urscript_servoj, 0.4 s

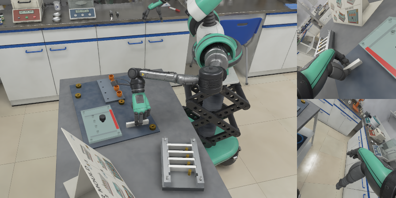R joints 15 79 39 137 86 -99 40, 390 -308 207, 0 0 -100, 100 0 0, 96, tips 15 -12 123, 21 106 124, 4 106 125, -13 107 122, -28 104 102. L joints -35 103 42 107 68 -104 129, 448 495 32, 0 0 -100, 26 -97 0, 6, tips 16 -36 124, 22 -57 126, 7 -56 125, -9 -41 58, -19 -36 58. Torso joints 162. Base. Camera 398 1369 844, 0 -79 -61, -100 -2 3
servoj([0.2660, 1.3813, 0.6737, 2.3955, 1.5021, -1.7194, 0.7056]) # right
rq_move(0) # right
set_thumb([0.015, -0.012, 0.123]) # right
set_index([0.021, 0.106, 0.124]) # right
set_middle([0.004, 0.106, 0.125]) # right
set_ring([-0.013, 0.107, 0.122]) # right
set_little([-0.028, 0.104, 0.102]) # right
servoj([-0.6177, 1.7979, 0.7289, 1.8592, 1.1790, -1.8209, 2.2551]) # left
rq_move(240) # left
set_thumb([0.016, -0.036, 0.124]) # left
set_index([0.022, -0.057, 0.126]) # left
set_middle([0.007, -0.056, 0.125]) # left
set_ring([-0.009, -0.041, 0.058]) # left
set_little([-0.019, -0.036, 0.058]) # left
set_torso([0.162])
set_base([0.000, 0.000, 0.0000])

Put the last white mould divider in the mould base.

servoj([0.2661, 1.3803, 0.6745, 2.3960, 1.5021, -1.7204, 0.7054]) # right
servoj([-0.5749, 1.7761, 0.7381, 1.8653, 1.1750, -1.8629, 2.2193]) # left
rq_move(255) # left
set_thumb([0.019, -0.066, 0.108]) # left
set_index([0.020, -0.038, 0.118]) # left
set_middle([0.005, -0.040, 0.116]) # left
set_ring([-0.010, -0.041, 0.058]) # left
